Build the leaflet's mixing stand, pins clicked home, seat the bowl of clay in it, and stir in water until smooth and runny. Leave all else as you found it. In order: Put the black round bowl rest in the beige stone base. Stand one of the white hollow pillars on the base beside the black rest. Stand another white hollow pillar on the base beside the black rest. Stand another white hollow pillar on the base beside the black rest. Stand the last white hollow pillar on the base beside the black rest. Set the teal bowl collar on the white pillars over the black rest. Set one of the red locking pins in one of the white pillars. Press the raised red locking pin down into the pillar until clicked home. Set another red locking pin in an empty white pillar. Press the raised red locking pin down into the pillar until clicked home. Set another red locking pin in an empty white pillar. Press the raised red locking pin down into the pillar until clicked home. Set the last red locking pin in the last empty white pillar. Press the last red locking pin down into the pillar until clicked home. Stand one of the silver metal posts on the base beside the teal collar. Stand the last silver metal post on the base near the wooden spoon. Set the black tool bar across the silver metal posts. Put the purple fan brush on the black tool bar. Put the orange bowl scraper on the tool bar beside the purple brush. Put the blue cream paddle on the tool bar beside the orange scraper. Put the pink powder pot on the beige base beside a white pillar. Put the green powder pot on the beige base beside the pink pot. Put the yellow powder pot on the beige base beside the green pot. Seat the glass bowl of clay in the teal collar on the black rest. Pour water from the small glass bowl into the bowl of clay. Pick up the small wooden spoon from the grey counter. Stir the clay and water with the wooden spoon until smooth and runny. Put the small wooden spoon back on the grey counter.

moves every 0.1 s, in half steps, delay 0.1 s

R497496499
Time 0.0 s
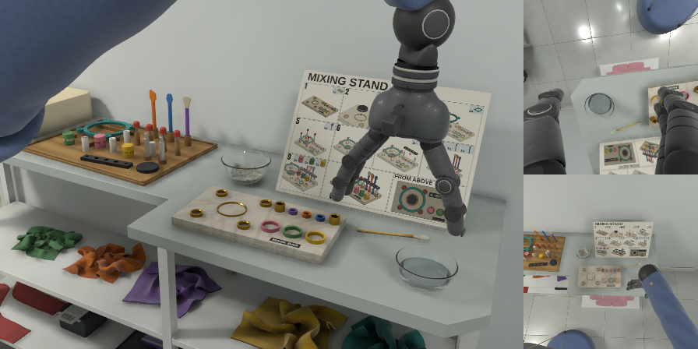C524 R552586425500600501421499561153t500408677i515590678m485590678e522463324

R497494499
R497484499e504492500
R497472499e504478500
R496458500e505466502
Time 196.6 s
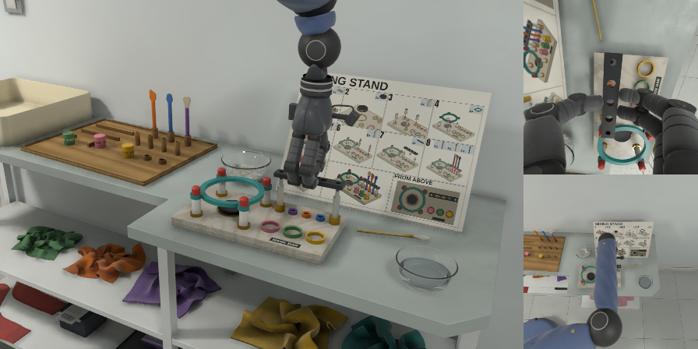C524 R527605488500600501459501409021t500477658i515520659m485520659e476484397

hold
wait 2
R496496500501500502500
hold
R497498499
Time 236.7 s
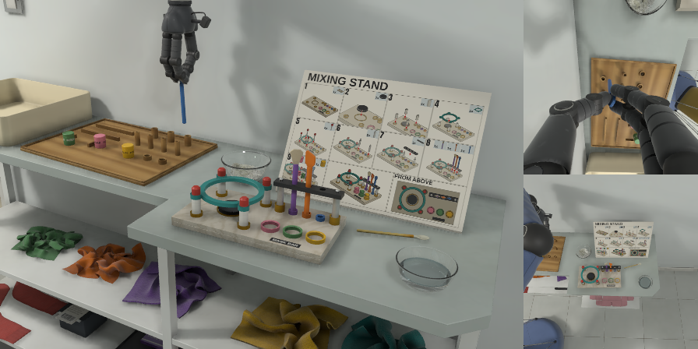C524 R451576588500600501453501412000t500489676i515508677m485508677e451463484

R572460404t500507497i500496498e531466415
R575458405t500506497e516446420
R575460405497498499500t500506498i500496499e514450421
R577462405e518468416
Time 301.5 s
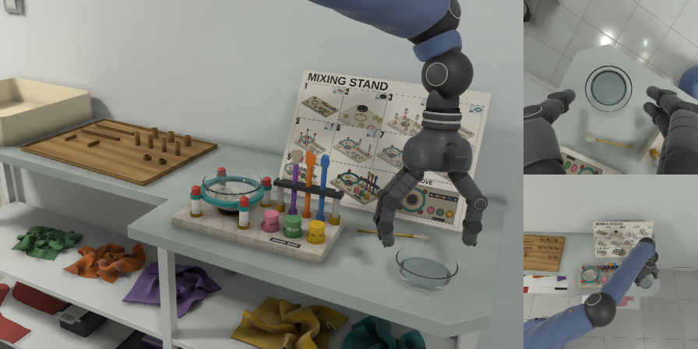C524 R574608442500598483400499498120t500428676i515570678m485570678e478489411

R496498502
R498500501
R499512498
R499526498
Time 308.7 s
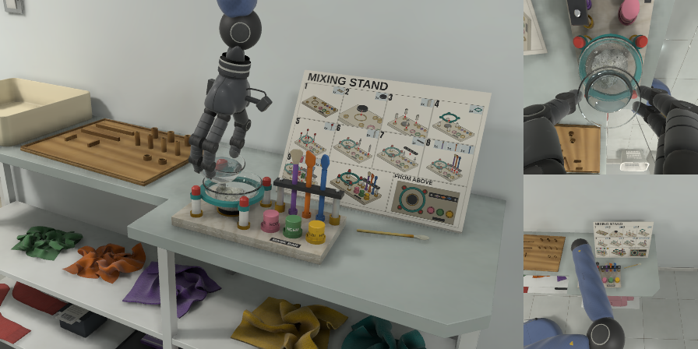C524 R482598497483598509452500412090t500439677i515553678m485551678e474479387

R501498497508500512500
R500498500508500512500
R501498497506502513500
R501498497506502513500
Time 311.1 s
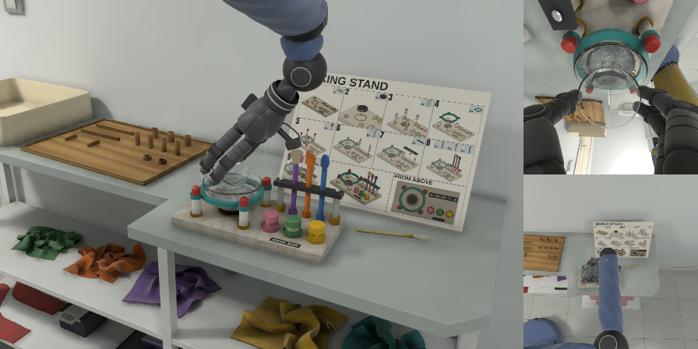C524 R484599495453584526452500412090t500439677i515553678m485551678e474488379

R480488509479500464500
R486488507479500465500
R487490506481500465500e501462539
R488492503481498465500
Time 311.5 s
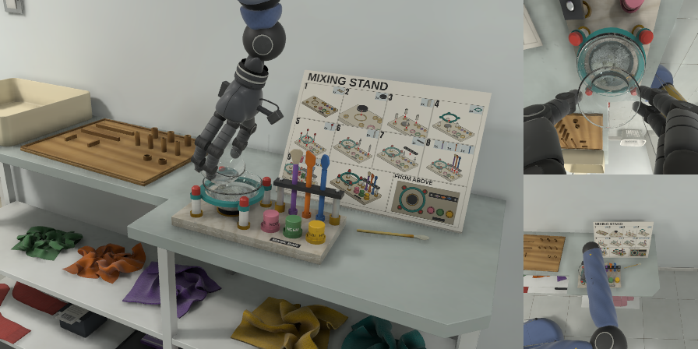C524 R482598496473595515451500413090t500439677i515553678m485551678e474483382

R489490505481498465500
R491488504479500465500
R491488504480500467500
R491486504480500467500
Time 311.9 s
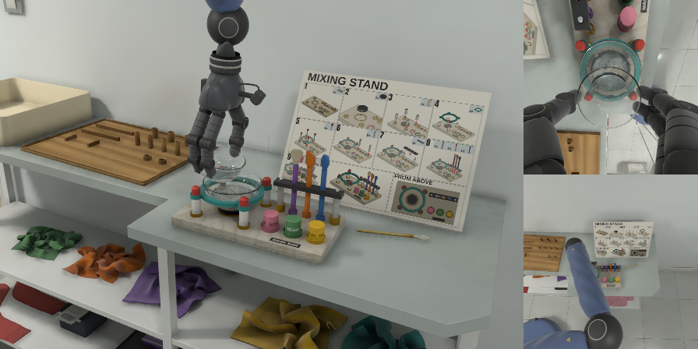C524 R481597497500600500452500412090t500439677i515553678m485551678e474473395

R493484503482500466500
R495488503487500477500e499476549
Re498488525
hold
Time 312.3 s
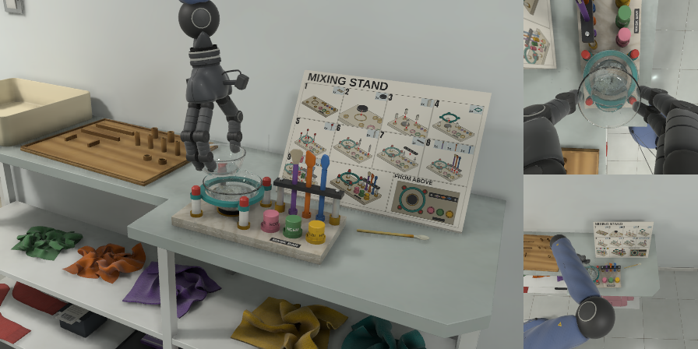C524 R481595497515598492451500413090t500439677i515553678m485551678e474468405

R497496499
hold
hold
hold
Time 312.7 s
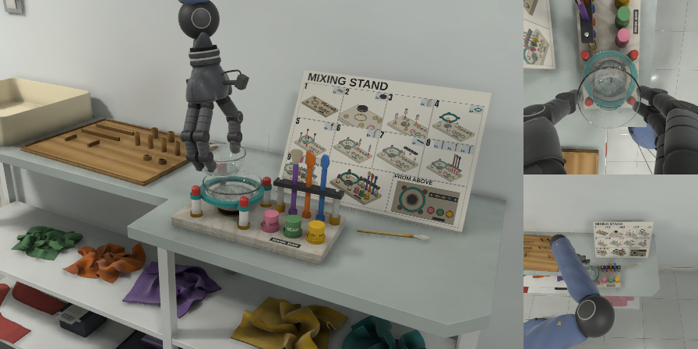C524 R481595497515598492451500413090t500439677i515553678m485551678e474468406

hold
hold
hold
hold
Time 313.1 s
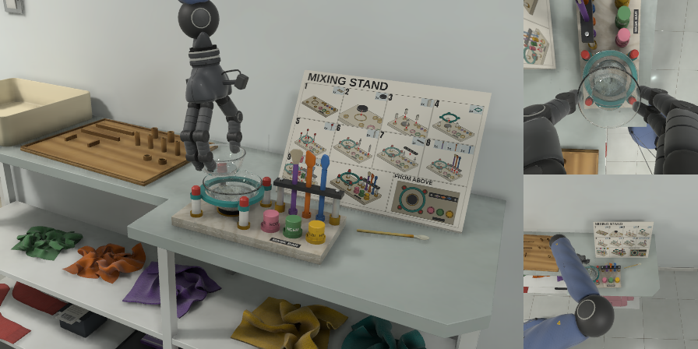C524 R481595497515598491452500413090t500439677i515553678m485551678e474468406

hold
hold
hold
hold
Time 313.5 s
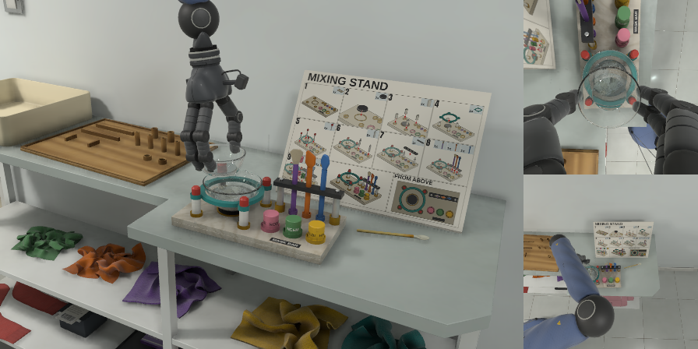C524 R481595497515598491451500413090t500439677i515553678m485551678e474468406

hold
hold
hold
R509488487500506500500
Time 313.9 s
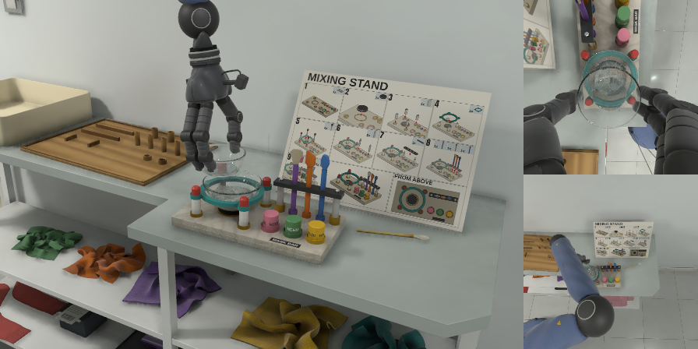C524 R481595497515598491451500413090t500439677i515553678m485551678e474468406

R524480471500516500500
R548474447502532499500
R568476428500542500500e497508437
R586484416500544500500e495512438
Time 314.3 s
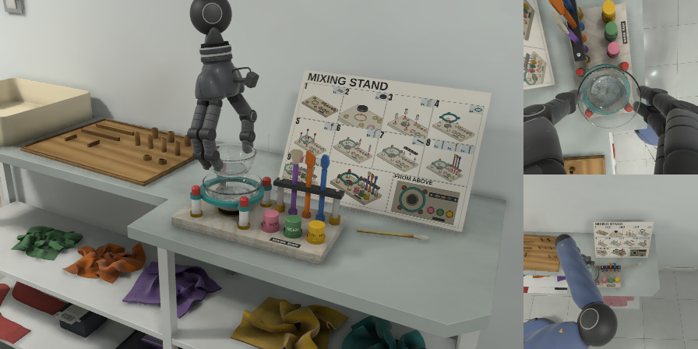C524 R491591487513599489435500424090t500439677i515553678m485551678e473468396

R595494416499542498500e496516444
R601506419499536498500e499524454
R603514423499530498500e500526462
R604522425499526498500e502528475
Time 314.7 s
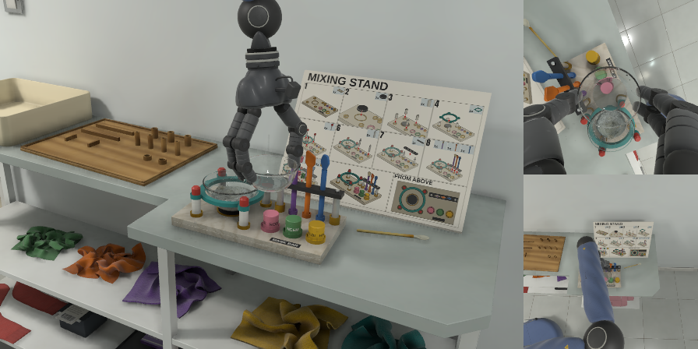C524 R512593470509599486417500444090t500439677i515553678m485551678e472472385

R605522427499526498500e504530485
R607524428499526498500e506528499
R609528431498526496500
R612532441498528496500
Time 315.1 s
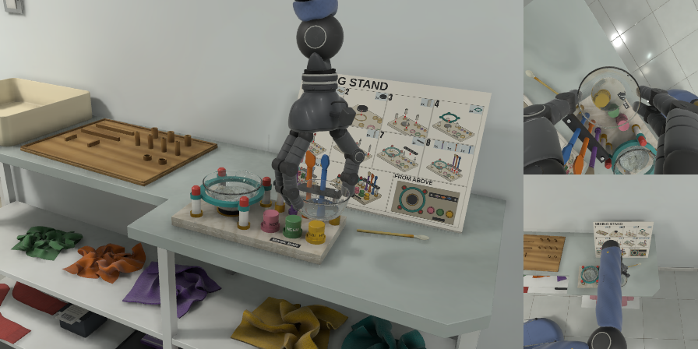C524 R534599454506599484408499461090t500439677i515553678m485551678e473477383

R613536449498530496500
R617542458498532496500
R616544466498534496500e521554592
R606540472500532496500e520556603
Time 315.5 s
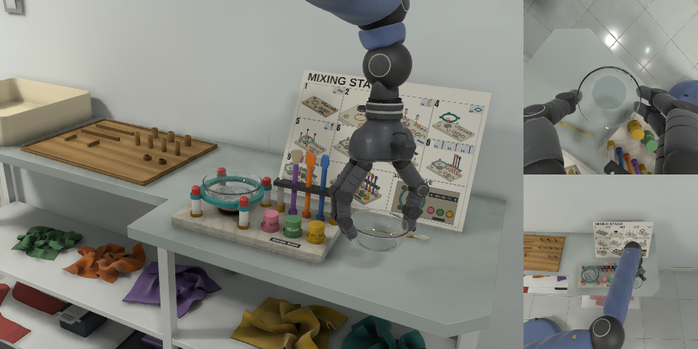C524 R556607446502599483402499480090t500439677i515553678m485551678e475483390

R594536478500526496500e515568603
R562534486500518496500e510566583
R532532494498510496500
R510524498
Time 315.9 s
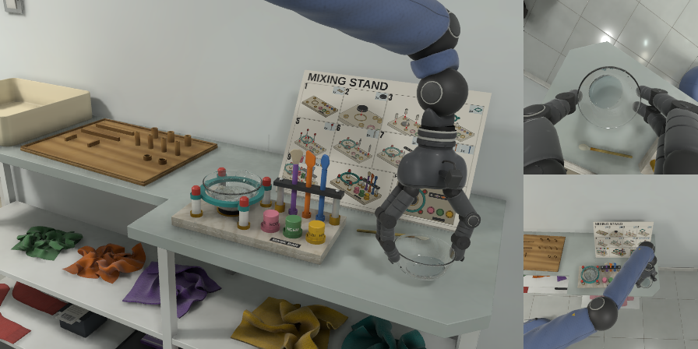C524 R573615441499599483400499498090t500439677i515553678m485551678e478494408

R498518501
R496512502
R496512502
R496506502
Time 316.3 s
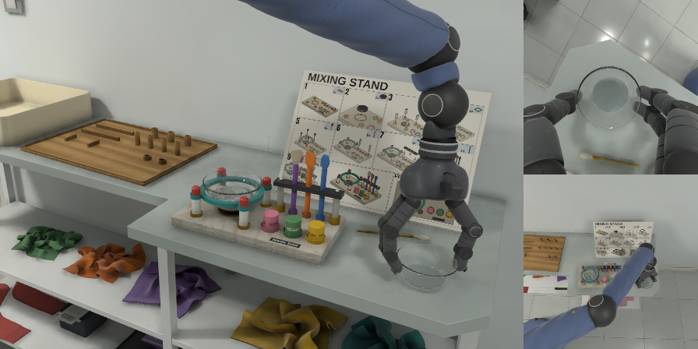C524 R574620441500598482400500498090t500439677i515553678m485551678e479498411

hold
hold
hold
R496498500t500516500i500487500m500486499
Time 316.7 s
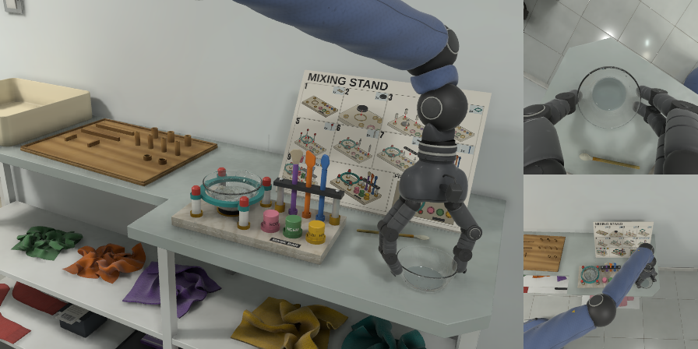C524 R574621441500598482400500498090t500439676i515553678m485551678e479499412

Rt500506503i500495503m500497503
Rt500489505i500515505m500512504
Rt500475502i500532501m500532502
Rt500472498i500529499m500537498
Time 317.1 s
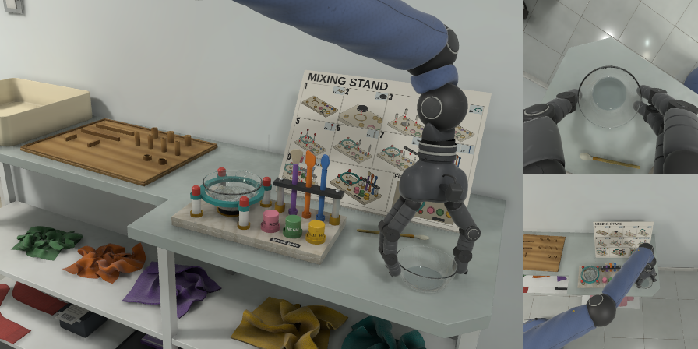C524 R574621441500598482400500498102t500434680i515560682m485557681e479499412

Rt500482497i500518497
Rt500491497i500512497
hold
Rt500496498
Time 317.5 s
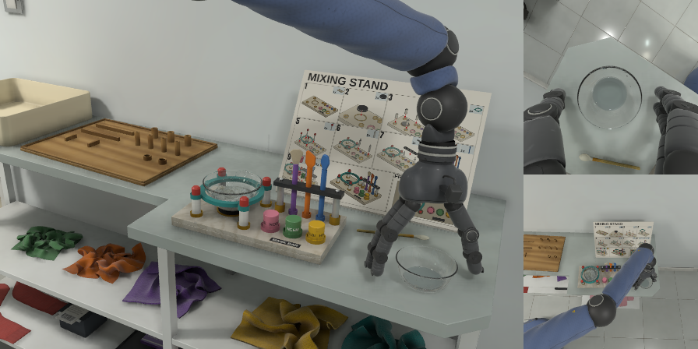C524 R574621441500598482400500498153t500409677i515589679m485589679e479499412

R496486500t500506499i500493499m500493499
R496468500t500512500i500488500m500489500
R494454505502508499500t500512500i500489499m500490499
R491452518504524498500t500510500i500489500m500490500
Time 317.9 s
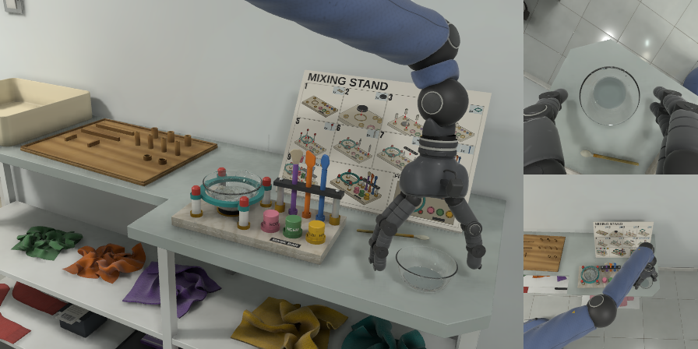C524 R574616441500599483400500500138t500419677i515579678m485579679e479496410

R488458532504540498500t500507500i500489500m500489500
R487464544504554500500t500506500i500488500m500489500
R485470549504562500500t500506500i500489500m500489500
R483476550505562497500t500506500i500489500m500489500
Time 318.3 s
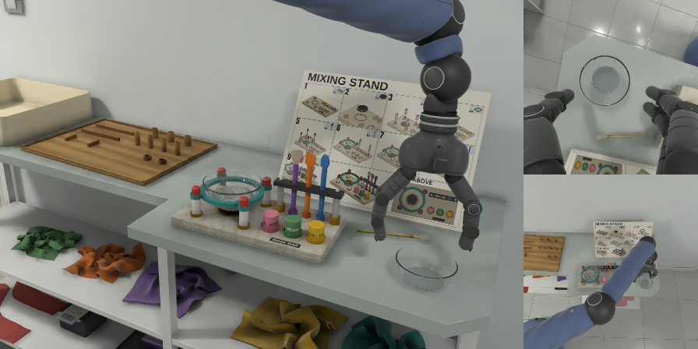C524 R572609450496599487406500535116t500427677i515566678m485567678e479496416

R479478550505562496500t500507500i500488500m500489500
R475482549505564496500t500508500i500488500m500489500e498500525
R474486552505564496500t500509500i500488500m500489500e499500521
R475488556505564496500t500509500i500488495m500488498e500502513
